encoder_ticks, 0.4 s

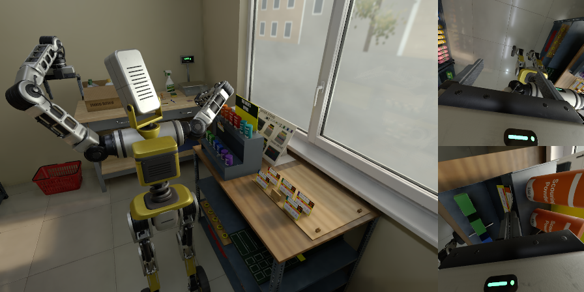R joints -40 129 18 92 -94 78 29, 444 -523 254, -2 -59 -80, -4 -80 59, 0. L joints 8 146 26 86 -29 115 -159, 271 298 584, 0 0 -100, 0 -100 0, 110. Torso joints 467. Base. Camera -947 116 874, 80 -37 -48, -43 -91 0
1597,3521,2254,3093,982,2940,2375,0,2140,3711,2346,3024,1723,3361,240,110,467,0,0,2048

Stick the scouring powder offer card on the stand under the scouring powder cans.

1599,3516,2251,3087,979,2937,2367,0,2140,3713,2347,3024,1724,3361,241,110,467,0,0,2048
